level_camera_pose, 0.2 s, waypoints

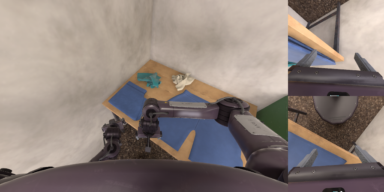R 25 670 180, 0 100 0, -100 0 0, 110. L -200 715 290, -23 77 60, -94 0 -35, 110. Base. Head 0 54. Camera 1541, 0 81 58, 100 0 0
R506668295500600500400500500110 L450679322477577560406500465110 B500500500 E500500

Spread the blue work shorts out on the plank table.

R506673295500600500400500500110 L450684323477576560406500465110 E499500
